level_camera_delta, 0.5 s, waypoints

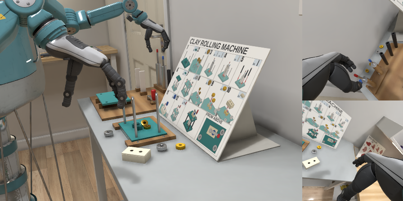R -130 181 620, 0 100 0, 98 0 -18, 96, tips 15 -12 123, 21 106 124, 4 106 125. L 12 201 1440, 0 100 0, -100 0 0, 42, tips 15 -18 124, 24 -75 125, 6 -75 125. Base. Camera 393, -2 29 96, 100 8 0

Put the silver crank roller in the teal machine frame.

R500500500 L500562500500500500501t500500500i500500500m500500500 B500501500
